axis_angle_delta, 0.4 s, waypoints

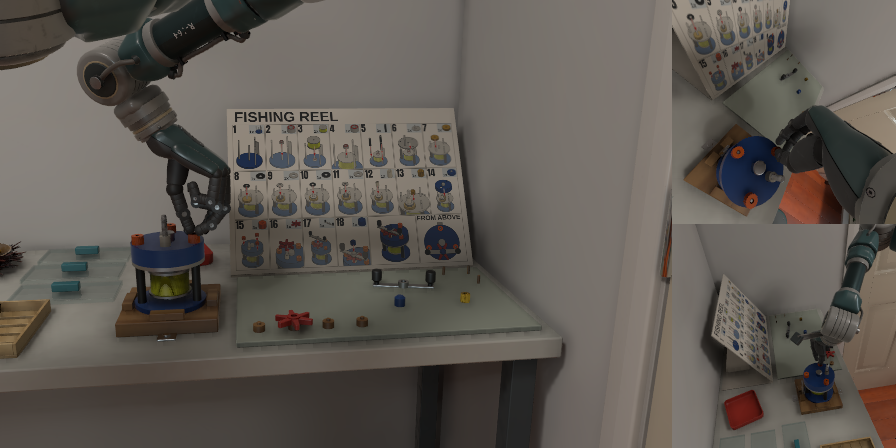R 490 -253 136, -3 9 -100, 11 -99 -9, 1, tips 14 38 124, 21 58 126, 4 51 123, -10 40 66, -21 39 59. Base. Camera -368 -321 361, 96 -14 -26, -14 -99 1

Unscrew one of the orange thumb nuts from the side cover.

position: -0.1 0.4 -0.4; rotation: 0.04 -0.08 1.00 57.5; gripper: 1.1; thumb: 0.0 0.0 0.1; index: -0.1 0.1 0.0; middle: -0.2 2.0 0.7; ring: 0.0 0.0 0.0; little: 0.0 0.0 0.0
